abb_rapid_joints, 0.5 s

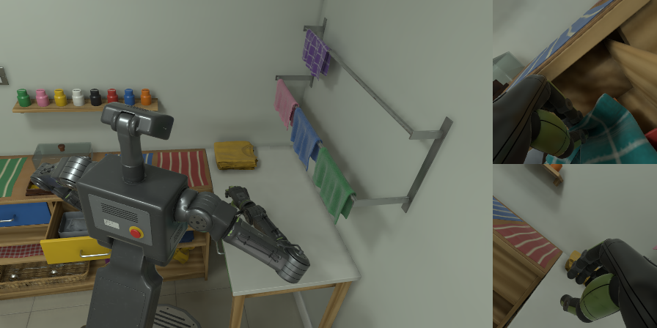R joints -3 68 -27 125 50 -7 5, 412 -186 311, 44 39 -81, 60 54 59, 23, tips 15 28 125, 21 66 125, 4 66 125, -13 66 122, -28 69 110. L joints 29 56 -101 101 -34 -78 134, 360 347 79, 39 19 -90, -81 -39 -43, 0, tips 15 -30 124, 22 -45 124, 4 -46 125, -13 -47 122, -28 -49 109. Torso joints 471. Base. Camera -687 -506 1383, 77 19 -60, 30 -95 10
T_ROB_R: MoveAbsJ [-3.2,68.4,-26.7,124.5,50.2,-6.7,4.5], vmax, fine, tool0;
T_ROB_R: g_MoveTo 23.4;
T_ROB_R: Set_thumb [15.0,27.6,124.5];
T_ROB_R: Set_index [21.1,65.8,125.0];
T_ROB_R: Set_middle [3.9,66.2,125.2];
T_ROB_R: Set_ring [-12.9,66.5,121.8];
T_ROB_R: Set_little [-27.7,69.0,109.5];
T_ROB_L: MoveAbsJ [29.5,56.2,-100.7,100.7,-33.8,-78.3,134.1], vmax, fine, tool0;
T_ROB_L: g_MoveTo 0.0;
T_ROB_L: Set_thumb [15.5,-30.5,123.8];
T_ROB_L: Set_index [21.7,-45.0,123.8];
T_ROB_L: Set_middle [4.2,-45.6,124.9];
T_ROB_L: Set_ring [-12.9,-47.1,122.0];
T_ROB_L: Set_little [-27.9,-48.9,109.3];
Set_torso [470.9];
Set_base [0.0,0.0,0.0];

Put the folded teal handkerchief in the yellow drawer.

T_ROB_R: g_MoveTo 23.5;
T_ROB_R: Set_thumb [15.2,27.8,124.6];
T_ROB_R: Set_index [21.0,65.5,125.0];
T_ROB_R: Set_middle [3.9,65.5,125.2];
T_ROB_R: Set_ring [-12.9,66.1,121.8];
T_ROB_R: Set_little [-27.7,69.1,109.6];
T_ROB_L: MoveAbsJ [30.0,55.5,-100.2,98.4,-31.6,-75.2,133.5], vmax, fine, tool0;
T_ROB_L: Set_thumb [17.5,-50.8,117.4];
T_ROB_L: Set_index [19.4,-35.2,119.8];
T_ROB_L: Set_middle [4.4,-41.0,122.8];
T_ROB_L: Set_ring [-12.9,-47.0,122.0];
